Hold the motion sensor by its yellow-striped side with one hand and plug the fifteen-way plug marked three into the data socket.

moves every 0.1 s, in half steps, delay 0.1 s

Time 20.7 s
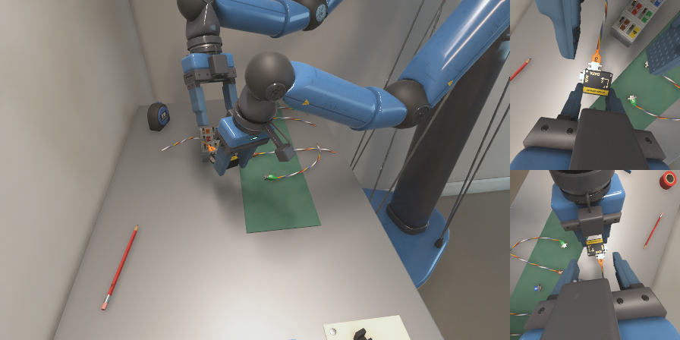C540 R484584394514586451424478439070e536552472 L487605381468592520578514560044e577580398

R500432516 L462540492495500472500
R502434514 L474554495497500480500
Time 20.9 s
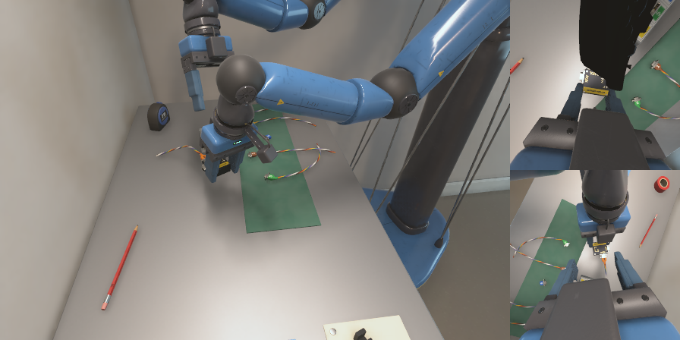C540 R484576396514586451424478440070e535551472 L483609380479596519580506560044e570573396

R501438512 L486560495497500488500
R502452508 L495552497498500494500
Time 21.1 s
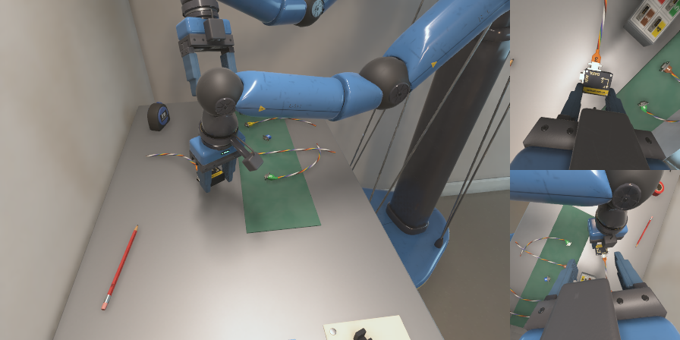C540 R483569398514586451424478440070e534549472 L480616379486597518580501560044e564568396

R502470506 L498536501499500498528
R501486504 L500520500
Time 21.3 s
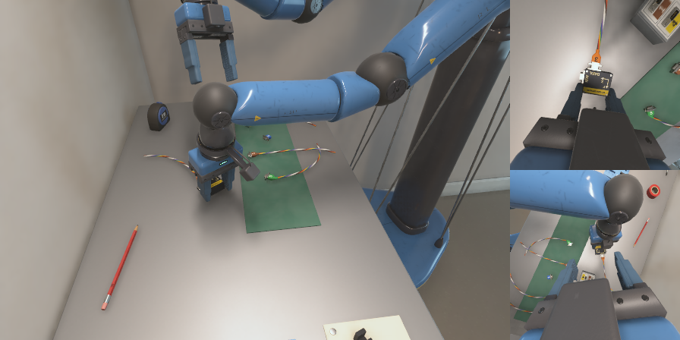C540 R484565398514586451424478439070e533547472 L480621379488598517580499560044e562565396

L500508500
hold
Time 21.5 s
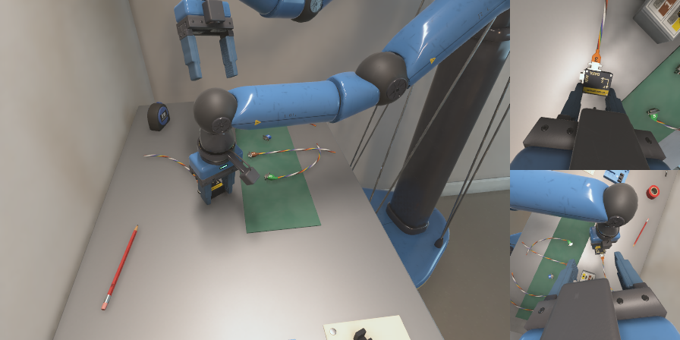C540 R484564399514586451424478439070e533547472 L480623379488598517580500560044e562565396

hold
hold
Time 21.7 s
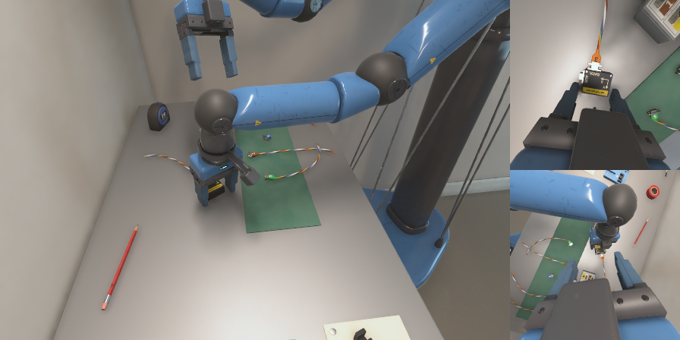C540 R484564399514586451424478439070e533547472 L480623379488598517580500560067e562565396

L500500500
hold
hold
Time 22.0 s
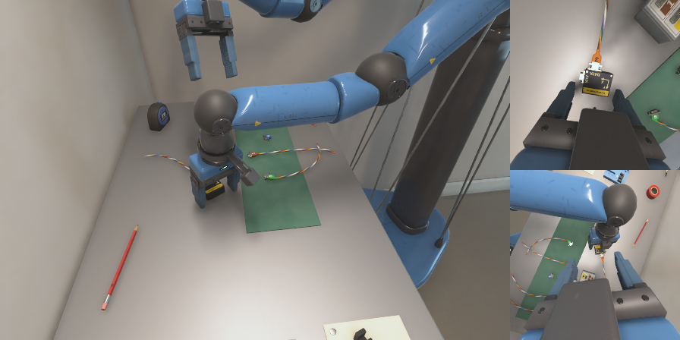C540 R484564399514586451424478439070e533547472 L480623379488598517580500560072e562565396

hold
hold
L500488500
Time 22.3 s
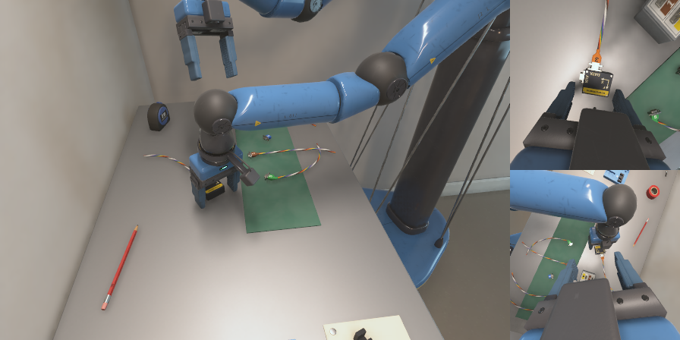C540 R484564399514586451424478439070e533547472 L480623379488598517580500560072e562565396

L500472500
L500450500
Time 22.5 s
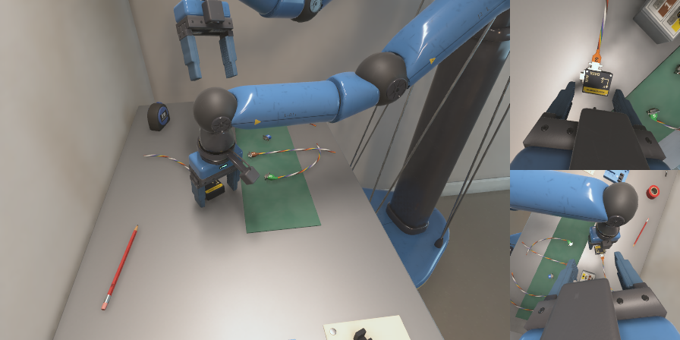C540 R484564399514586451424478439070e533547472 L480621379488598517580500560072e562565396

L502434501
L502426501
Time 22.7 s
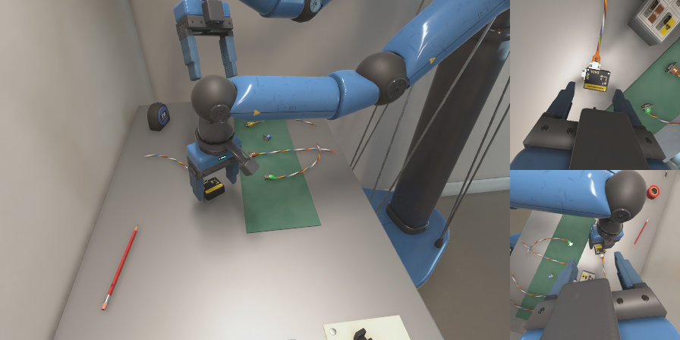C540 R484564399514586451424478439070e533547472 L480615379487598517580500560072e562565396

L500430500
L500448500
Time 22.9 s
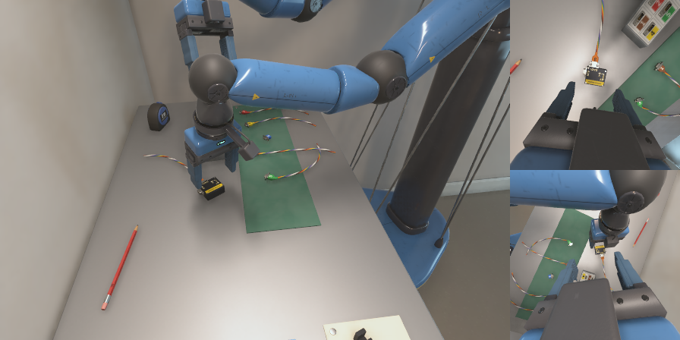C540 R484564399514586451424478439070e533547472 L480607379487598517580500560072e562564395

L500466500
L500484500
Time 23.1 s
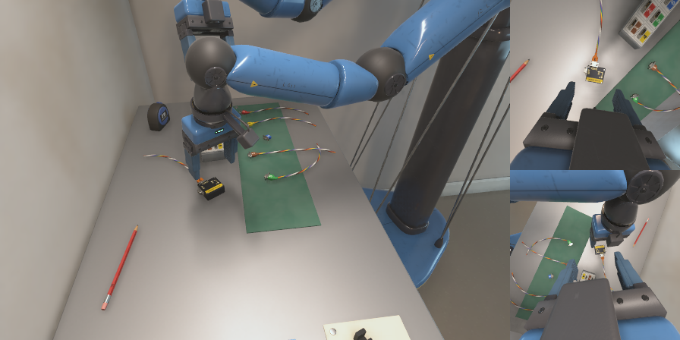C540 R484564399514586451424478439070e533547472 L480602379487598517580500560072e561563395

hold
L502500501
